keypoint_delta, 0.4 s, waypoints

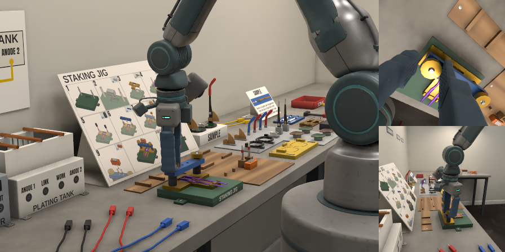R -40 381 1396, 2 100 9, 16 -9 98, 35. Base. Camera 454, 0 21 98, 100 1 0

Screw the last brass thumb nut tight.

R501499502500500499499500499 B500500500
